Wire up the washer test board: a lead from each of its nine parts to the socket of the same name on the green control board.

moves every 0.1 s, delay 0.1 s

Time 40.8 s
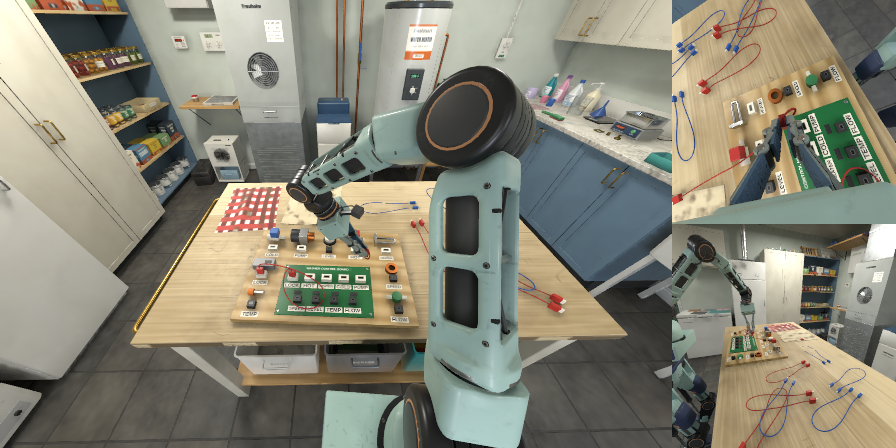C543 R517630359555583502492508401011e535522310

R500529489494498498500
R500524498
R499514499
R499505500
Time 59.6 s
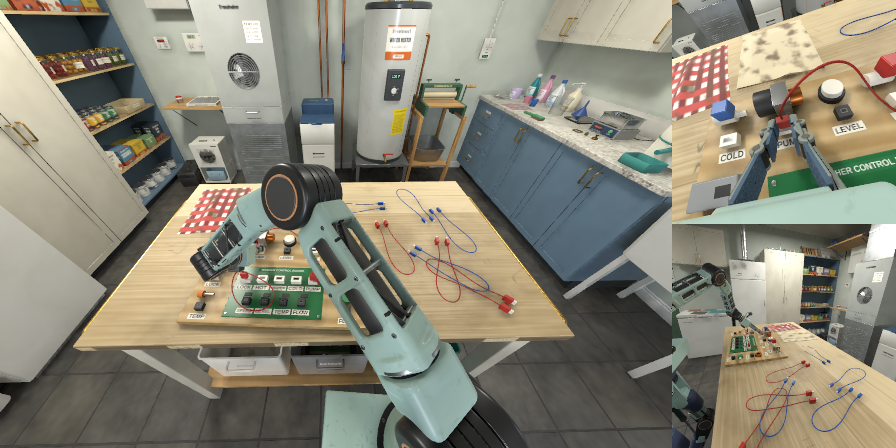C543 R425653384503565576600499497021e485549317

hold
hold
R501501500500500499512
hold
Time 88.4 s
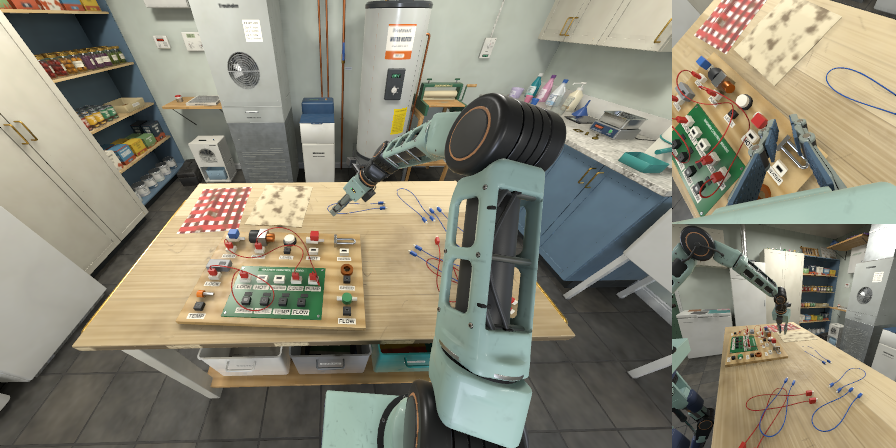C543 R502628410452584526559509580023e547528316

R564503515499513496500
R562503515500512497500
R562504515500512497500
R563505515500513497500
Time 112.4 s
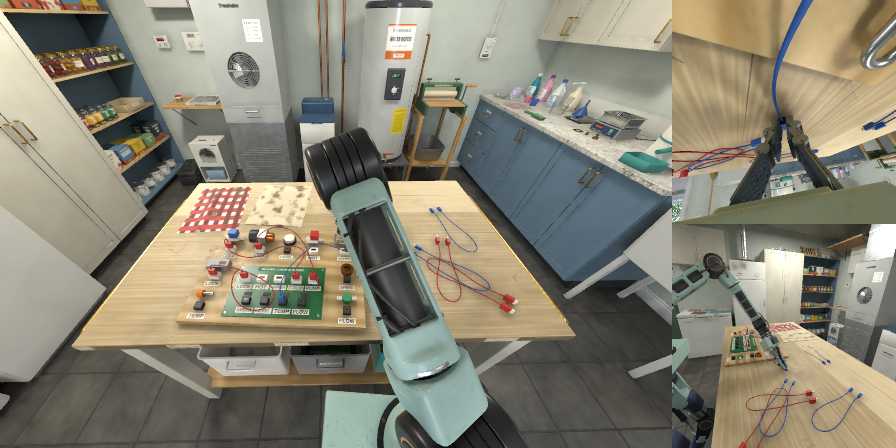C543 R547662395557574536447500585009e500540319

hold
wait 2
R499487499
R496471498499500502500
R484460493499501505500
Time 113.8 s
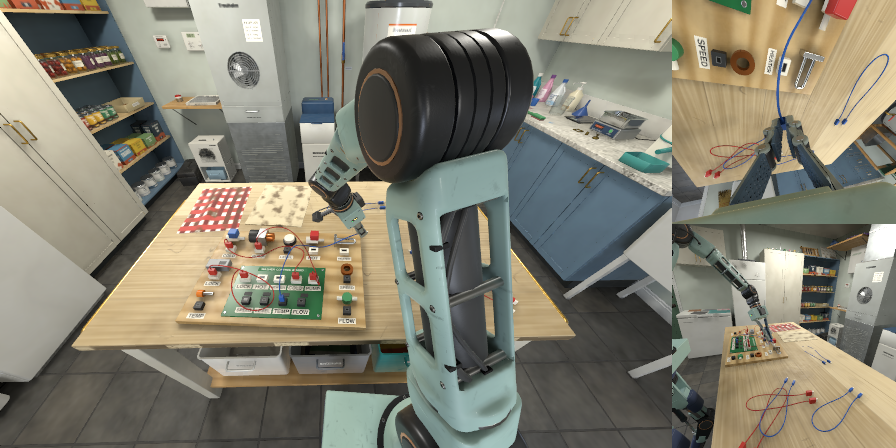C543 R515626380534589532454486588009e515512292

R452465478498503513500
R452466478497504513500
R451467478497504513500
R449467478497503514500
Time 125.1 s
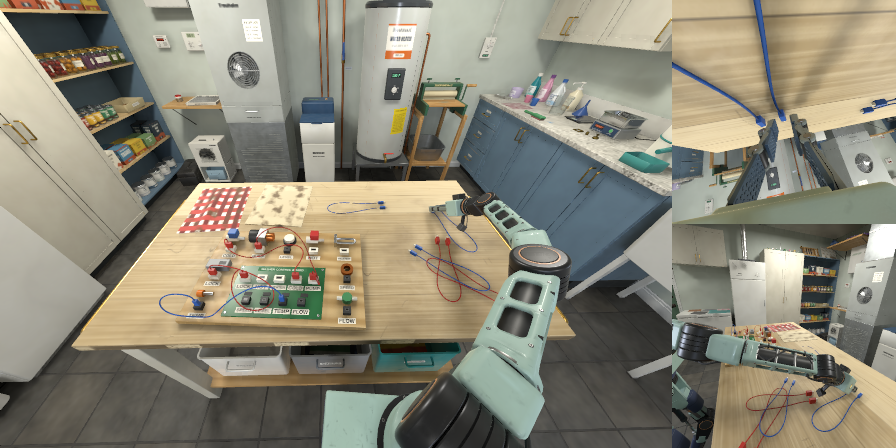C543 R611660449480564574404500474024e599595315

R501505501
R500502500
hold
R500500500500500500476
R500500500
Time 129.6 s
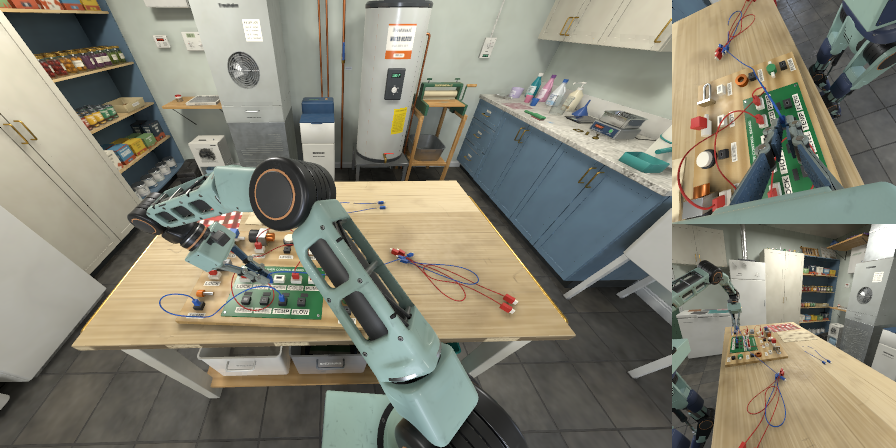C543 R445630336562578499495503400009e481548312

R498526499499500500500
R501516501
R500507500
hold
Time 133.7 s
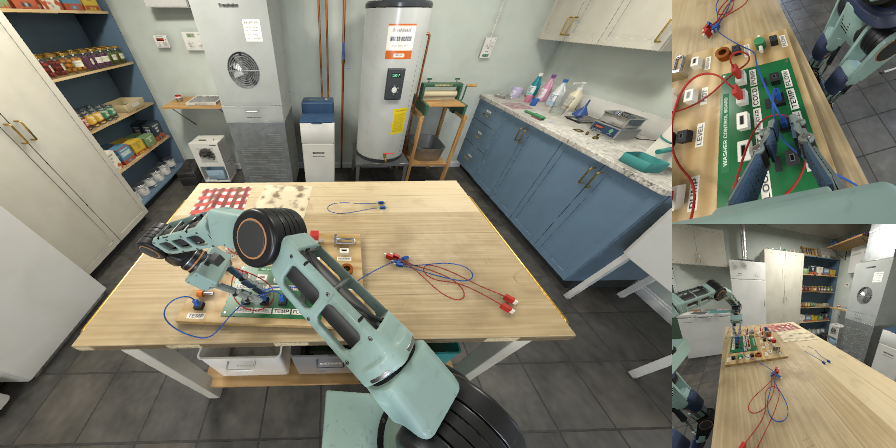C543 R438650336565576495497496400021e471567314

R484479502500500501500
R483462503501501501500
R490450505503503500500
R508457508508509500500
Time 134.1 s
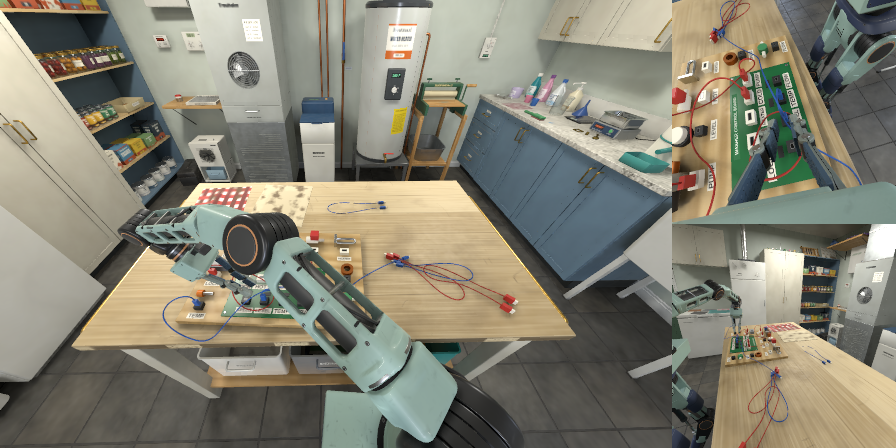C543 R433638337564577495495497400021e468567311

R527474512514515499504
R540488516517518499500
R544496517518519500500
R545499517517520501500
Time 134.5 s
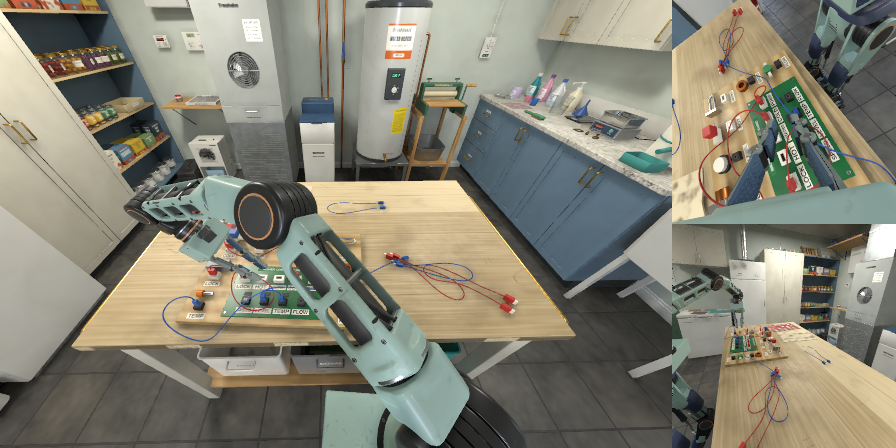C543 R445628342563577497473518405025e476553312

R544500517517519501500
R545500518517520500500
R544499517516519500500
R544499518517519501500
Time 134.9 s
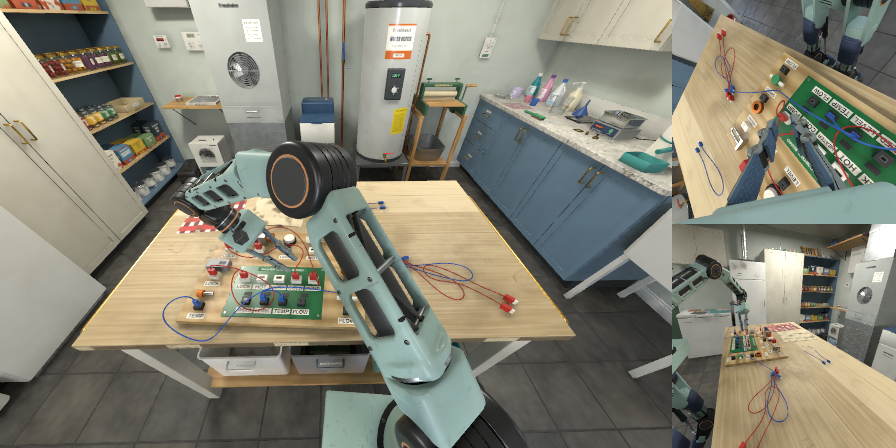C543 R465628350562579498447540425025e490539313

R544499517517519501500
R545500517517520501500
R545500518517520501500
R545500518516519502500
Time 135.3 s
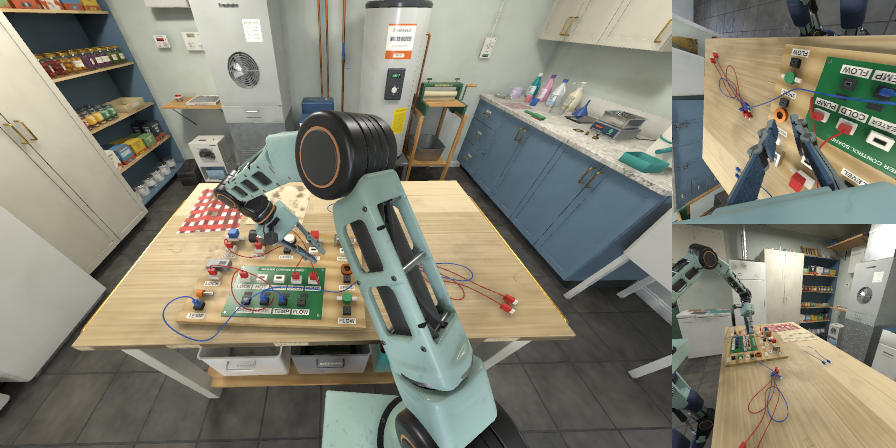C543 R484628358560580501428555457025e501530310

R544500517516519502500
R545499517516520501500
R544499518516520501500
R544500518516519502500
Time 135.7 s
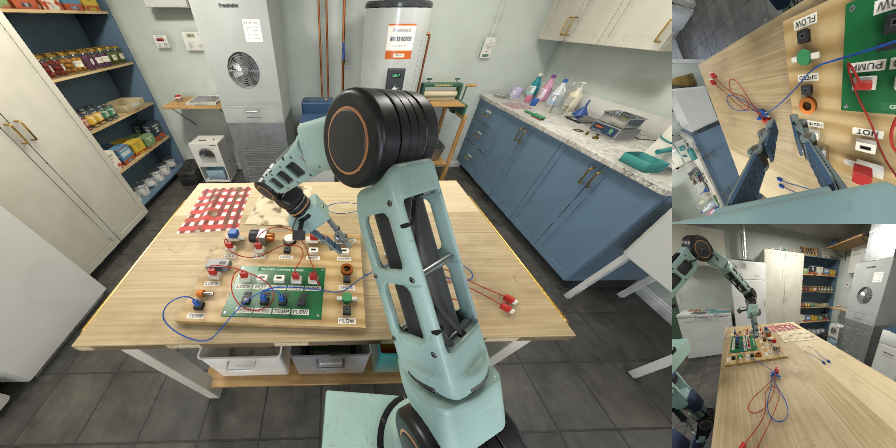C543 R504628365559581503419559494025e509524307

R544500517516519502500
R545501517517520502500
R543504517516520503500
R544506518516520503500
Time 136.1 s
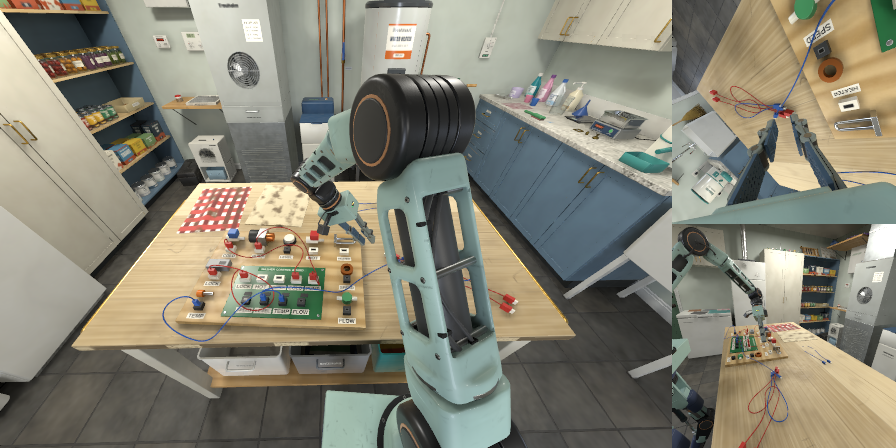C543 R524628373557582505421552532025e515521306

R543509517515519503500
R542511516515520502500
R542513516516520502500e513505509
R539520513514517503500e512507511
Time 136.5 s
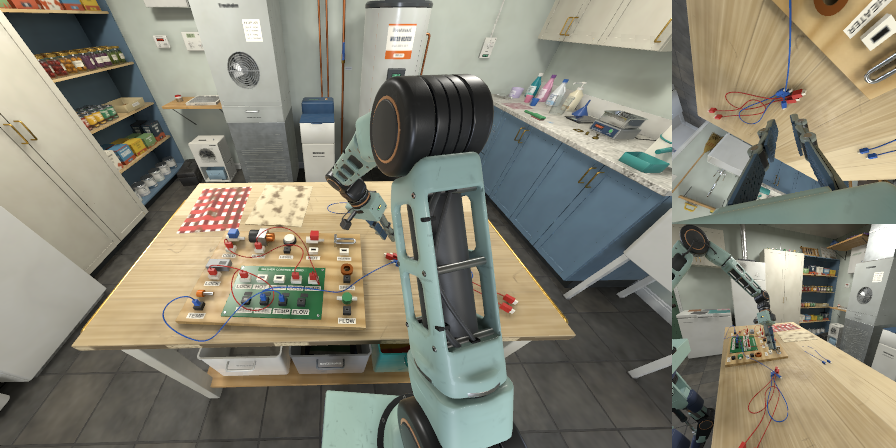C543 R542632381555583507435538565025e520521308

R534528508511514503500e507510513
R522528503507508501500e502510512
R511525498503503500500
R504515497
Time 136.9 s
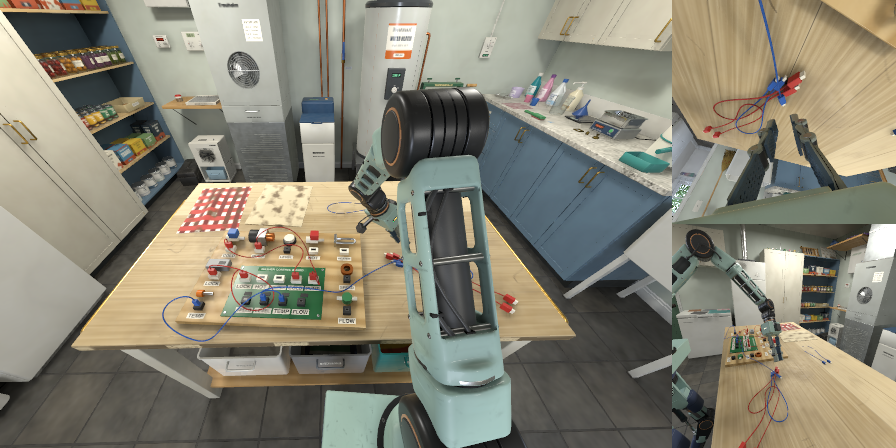C543 R555643383554584509447526580025e524525313

hold
hold
R502509500500500501497
R505518500499500501497
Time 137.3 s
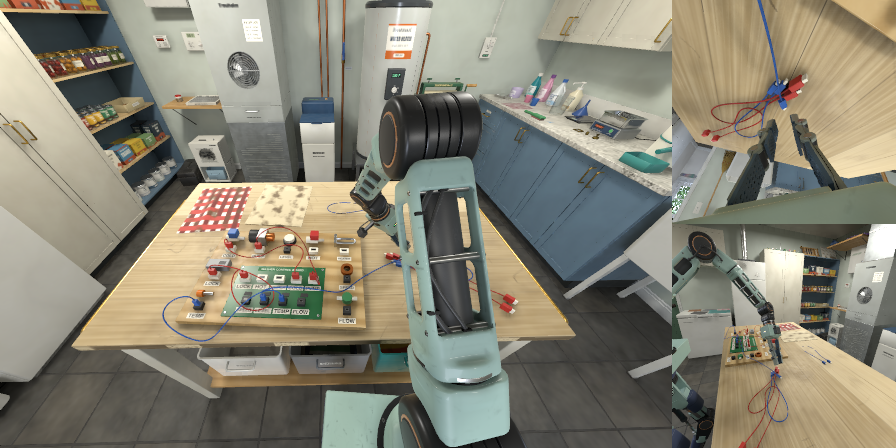C543 R556646383554584509446526580025e523526314

R506522500499500501500
R506522499500501501500
R505520498500501501500
R504515498
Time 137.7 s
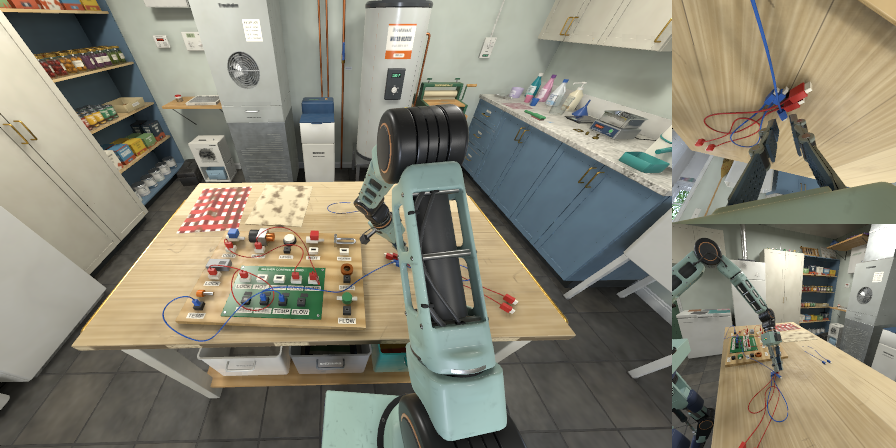C543 R558656383553584508447526581022e524531319

R502510498
R501508498
hold
R500503499
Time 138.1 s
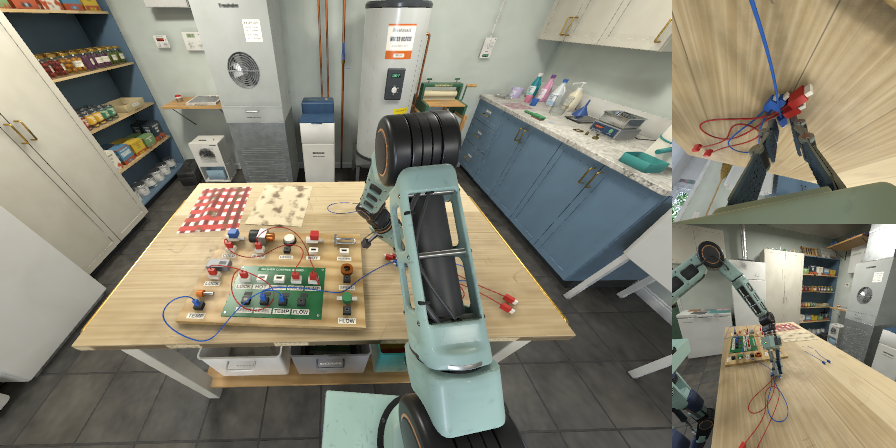C543 R559660382553585508447525581022e524533321

hold
R500500500500500500478
hold
hold
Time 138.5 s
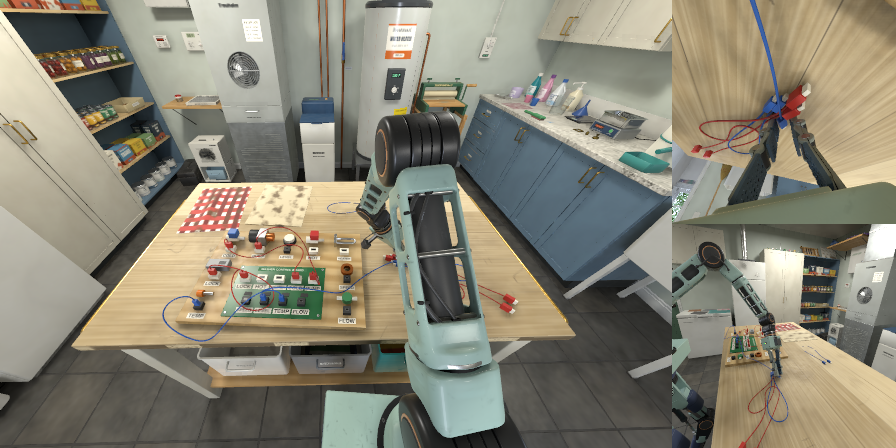C543 R559660382553585508447525581018e524533321

hold
hold
hold
hold
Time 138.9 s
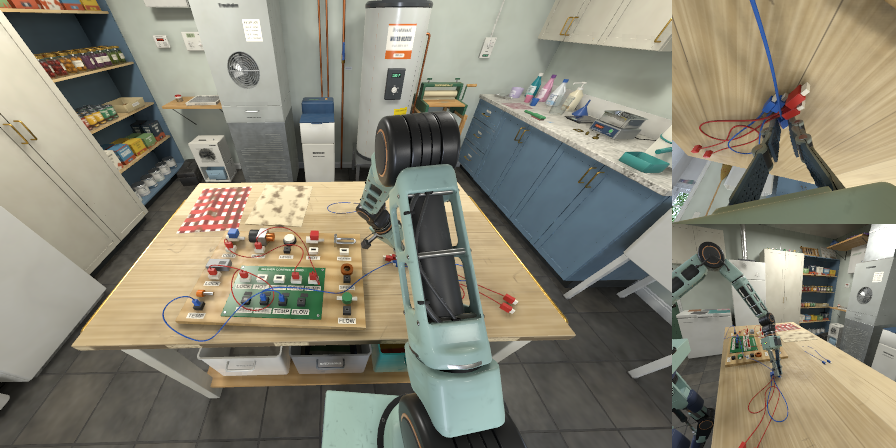C543 R559660382553585508447525581016e524534321

hold
R498487497501500500500
R495475492503501499500
R484478479508504498500
R473490466512507496500e471482474
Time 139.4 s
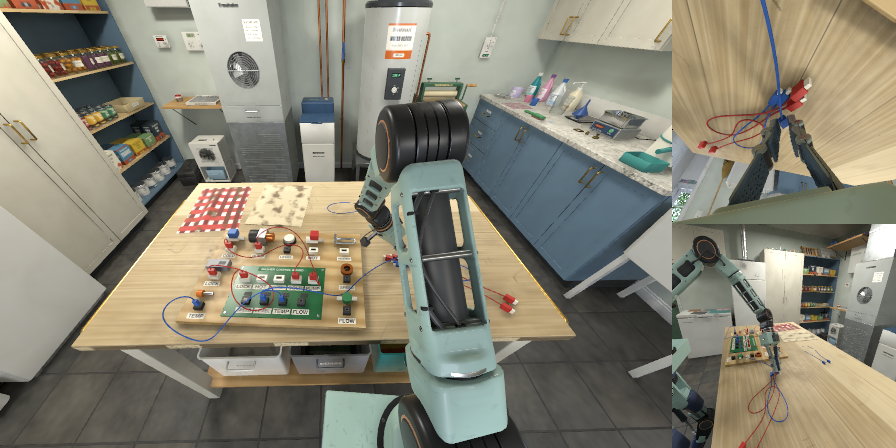C543 R557653380553584511448522582016e523529317

R466496460514508495500
R467499460514508495500
R472506465513507497500
R477513472511506498500
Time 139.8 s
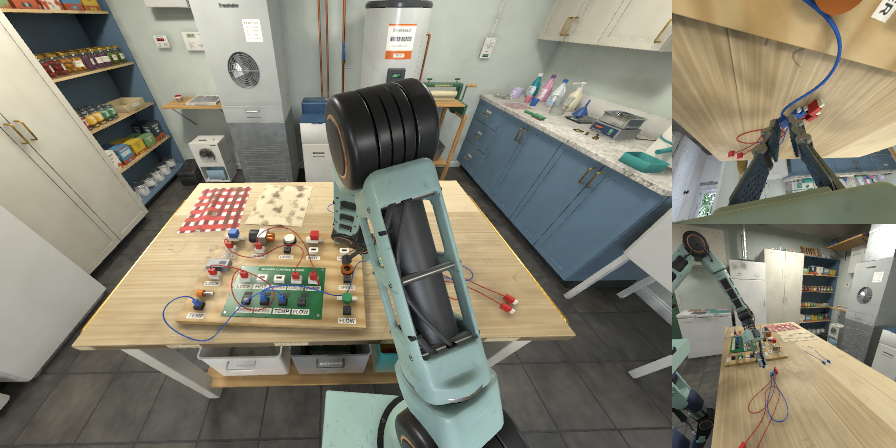C543 R544652363560577522458507591016e508523306

R487517483506504499500
R496517494502502499500
R500511500500501500500
hold
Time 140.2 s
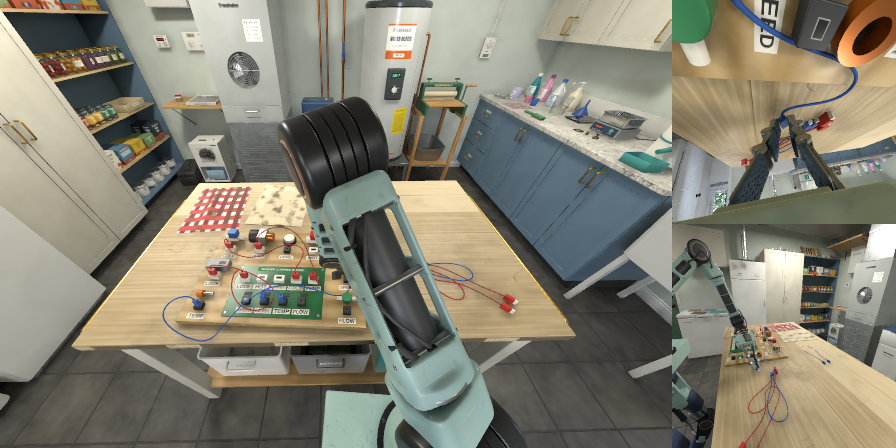C543 R539659357562574525462500593016e497527304

hold
hold
R500501500
R500502500
R500503500
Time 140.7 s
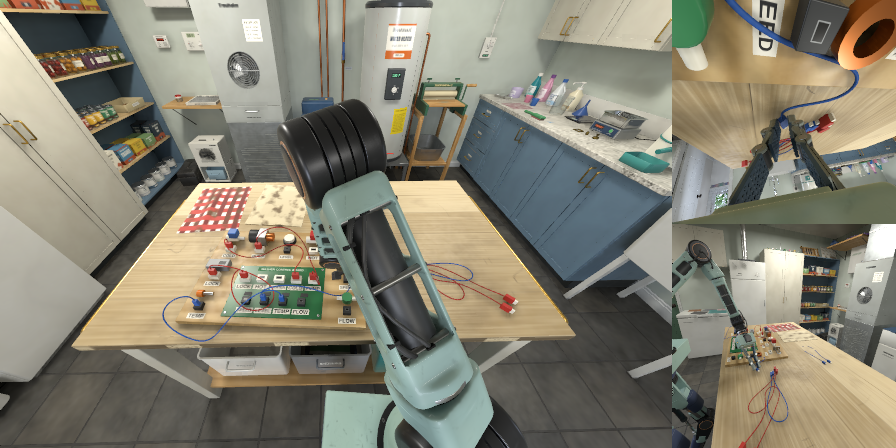C543 R539660357562574525463500593016e496528305

hold
R500502500
R500502500
R500503500
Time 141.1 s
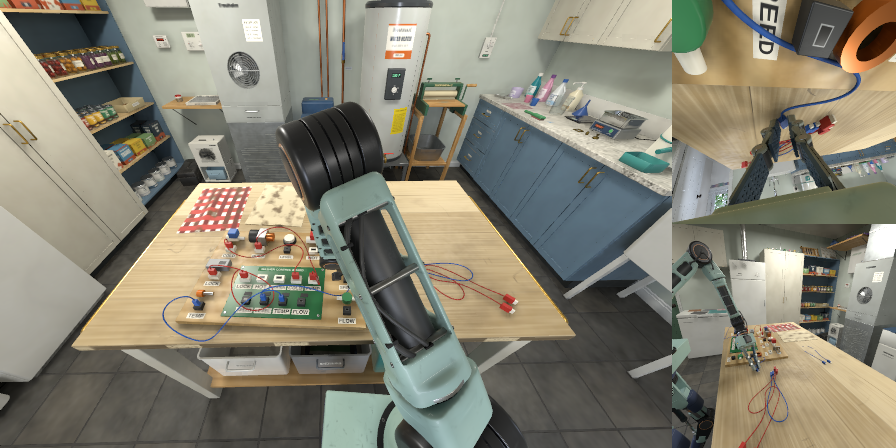C543 R539661357562574525463500593016e496528305

hold
R500502500
R500502500
R500500500
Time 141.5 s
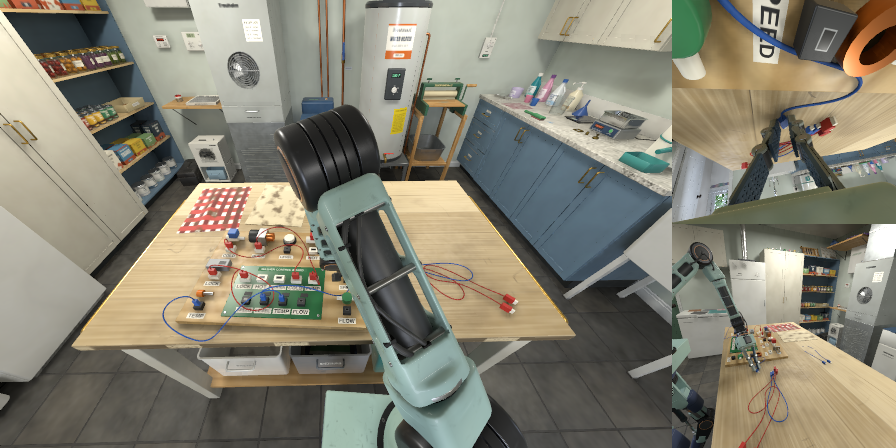C543 R539661357562574525463500593016e495529306

hold
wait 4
R500500500500500500511
hold
hold
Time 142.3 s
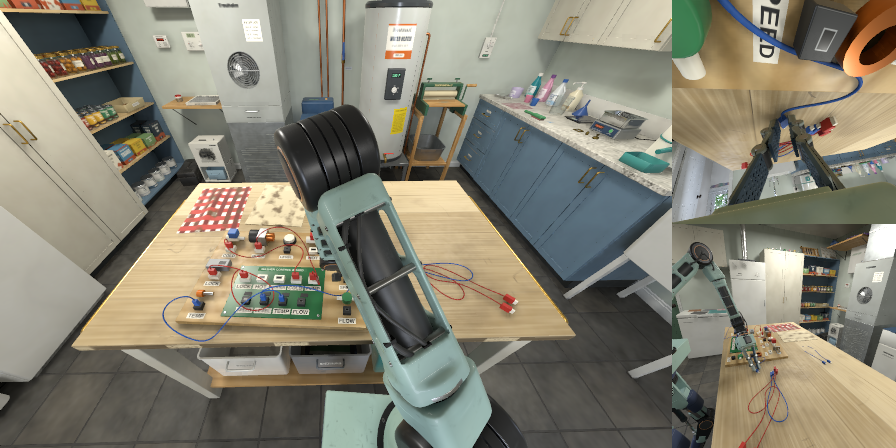C543 R539661357562574525463500593020e495529306

hold
hold
R500492500
R499482500
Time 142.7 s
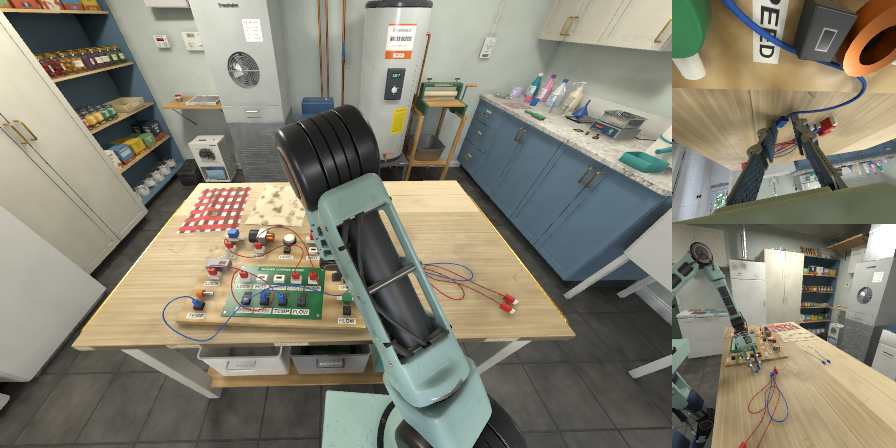C543 R539661357562574525463500593027e495529305

R498476499
R496476498
R495479498
R495485498
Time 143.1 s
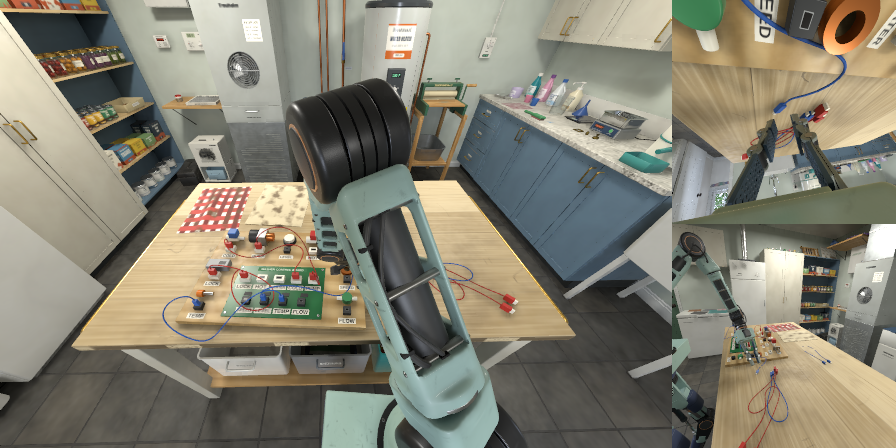C543 R537651356562575525462500593027e500522300

R497492499
hold
hold
hold
hold
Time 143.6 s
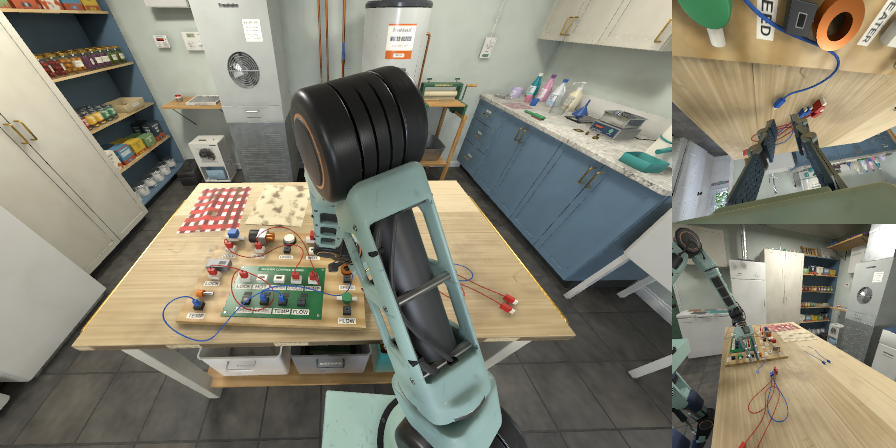C543 R536648356562574525463500593027e502520297

R500500501500505502500
R500500503500511503500
R501500504500516504500
R501500504499520504500
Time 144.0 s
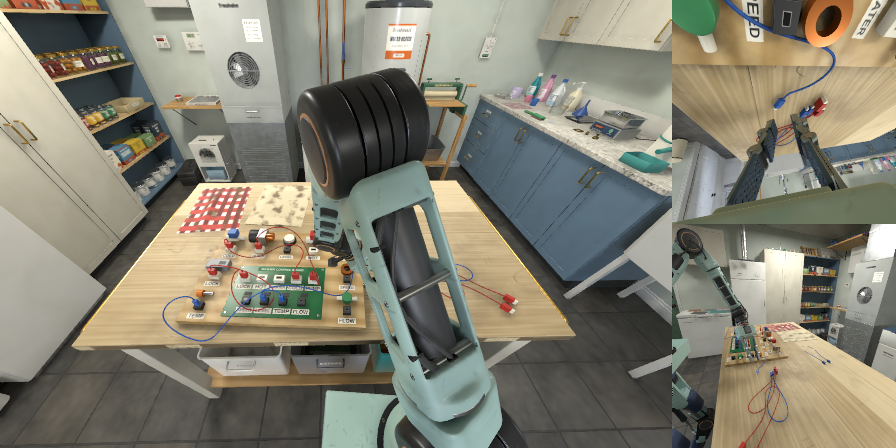C543 R536648357562576518473499596027e503520298

R502500504499522503500
R502500504499523502500
R501500504499523501500
R501500504500523500500
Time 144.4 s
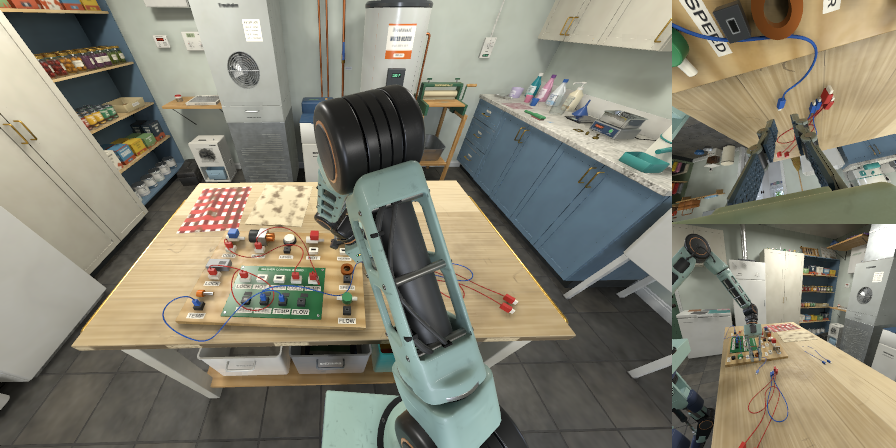C543 R537648358561579496506500600027e505524306

R502501504500521498500
R502501504499518497500
R501500503499513498500
R501500502500508498500
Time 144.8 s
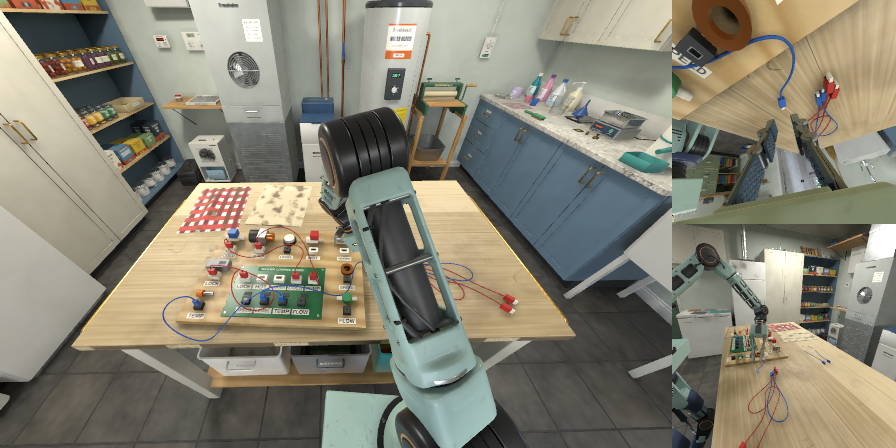C543 R538648360559577477536500593027e505531314

R501500500500504499500
hold
hold
R503511500500502500500
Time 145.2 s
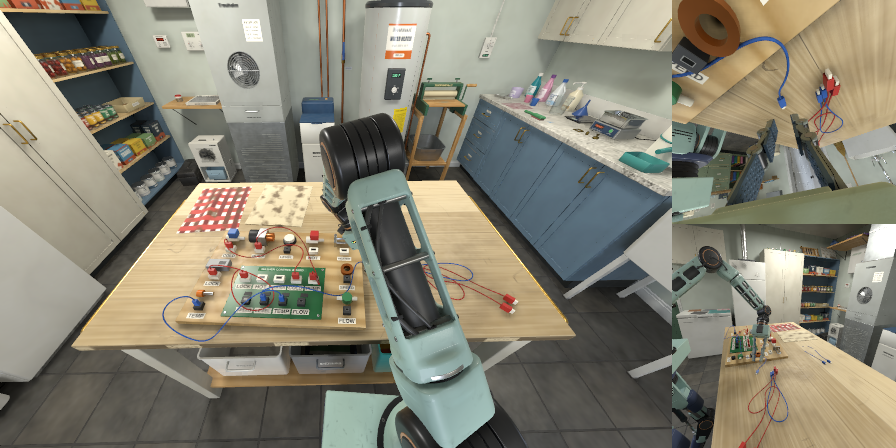C543 R538648360558577474541500591027e505534316

R505523500500503499500
R506526500500503499500
R504522499e502512511
R503515499
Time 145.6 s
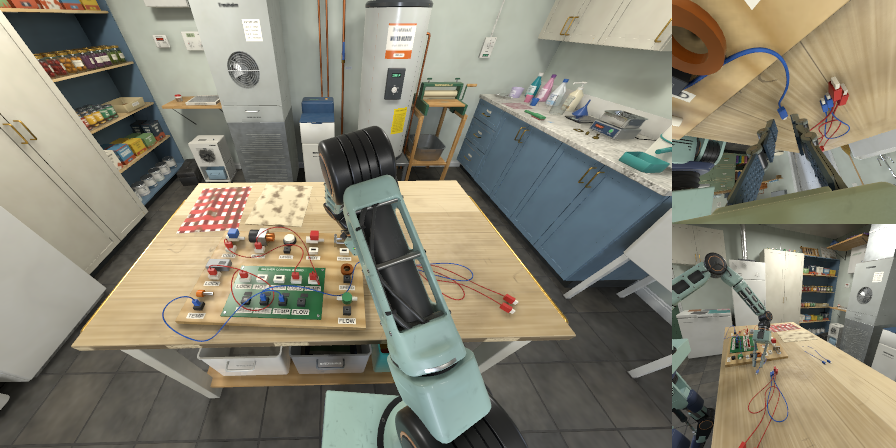C543 R540657360558576471545500590027e505539320

R502511499
hold
hold
R500500500
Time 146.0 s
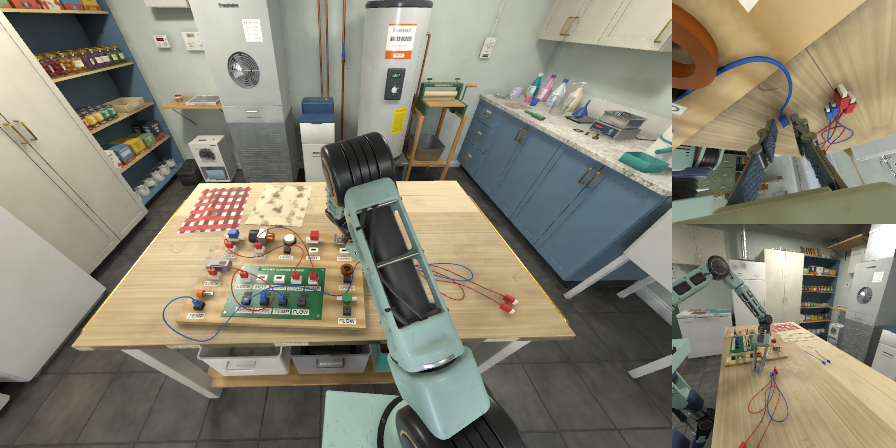C543 R540661360558576471544500590027e505542323

R500500500500500500473
hold
hold
hold
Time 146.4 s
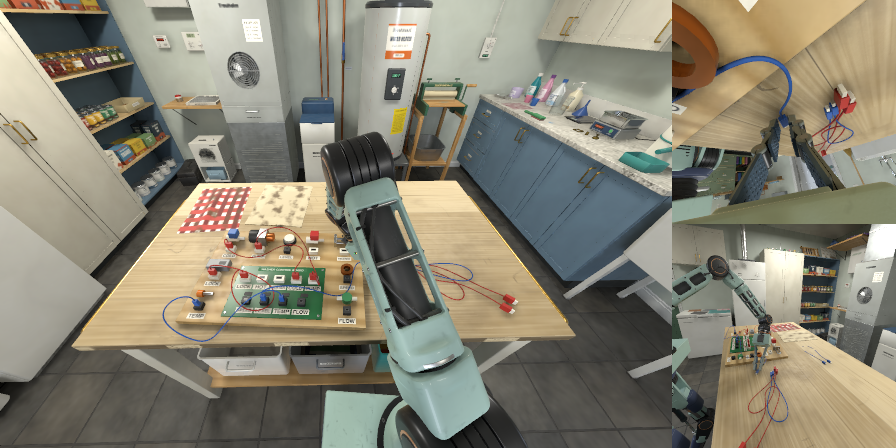C543 R540661360558576471544500590015e505542323

hold
hold
hold
hold
R500500500500500500515
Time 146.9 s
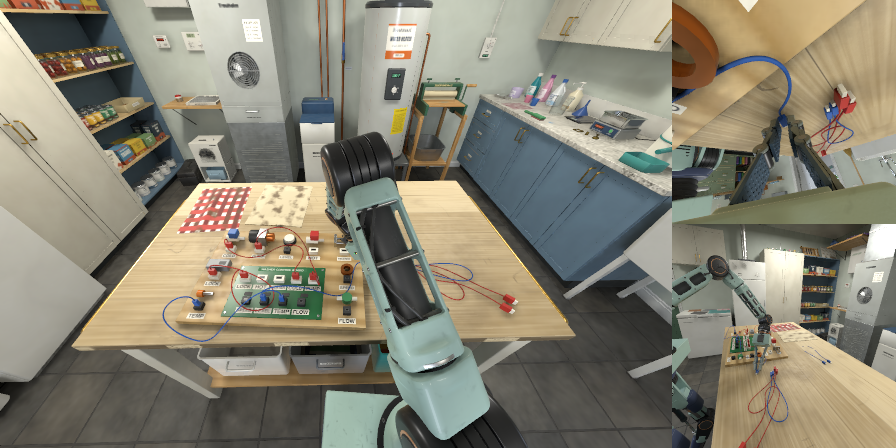C543 R540661360558576471544500590013e505542323

hold
hold
hold
hold
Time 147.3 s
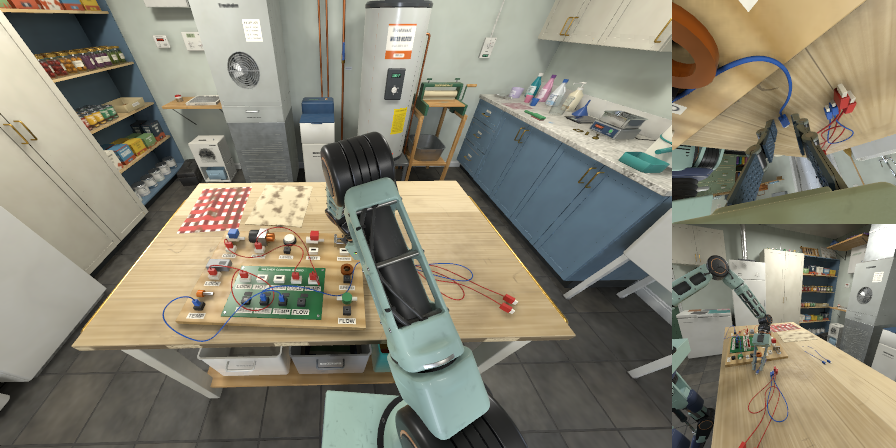C543 R540661360558576471544500590029e505542323

hold
R499495501
R498486501
R496479502
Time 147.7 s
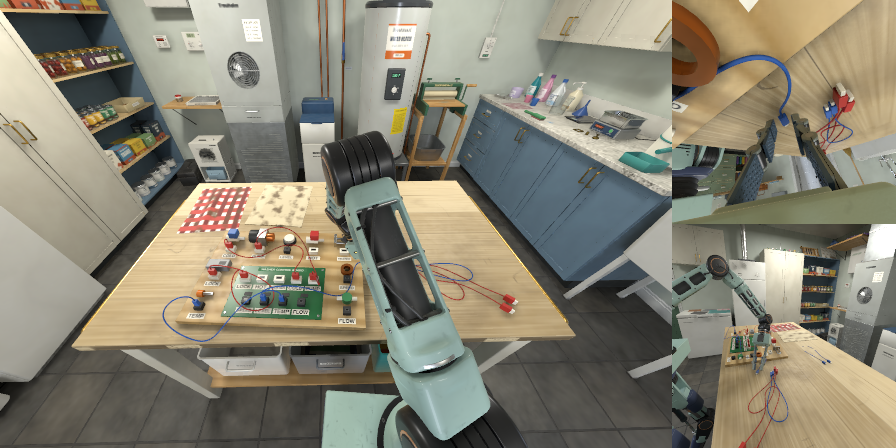C543 R540659360558576471544500590029e505541322

R496477502
R496478502
R498483501
R499490501
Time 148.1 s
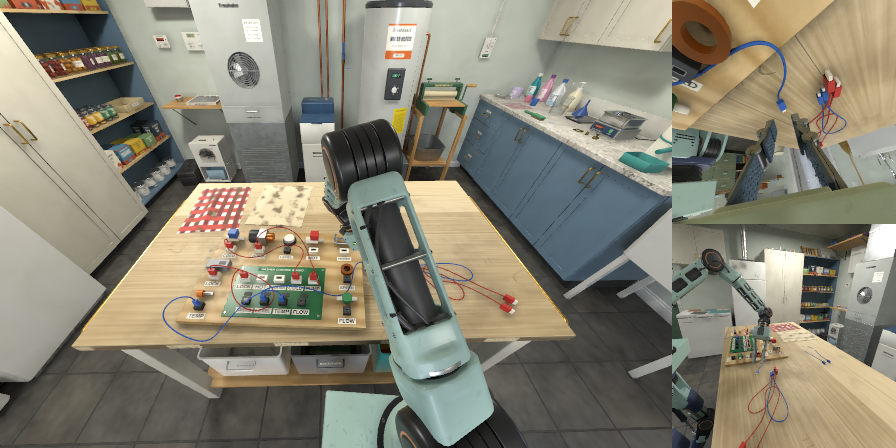C543 R538650361558577472544500590029e506536319

R499496501
hold
hold
hold
R502512497499499499505
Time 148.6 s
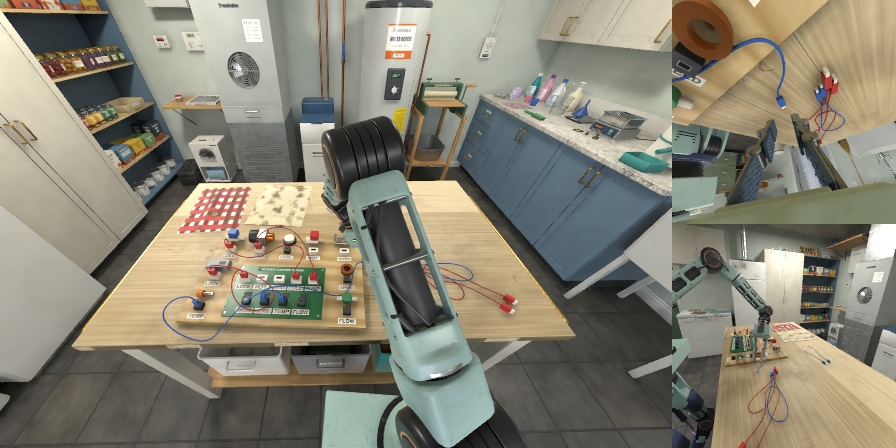C543 R538648361558576471544500590029e506535318

R504524494499498498500
R504527494499498498500
R503523496
R503518498500499500500
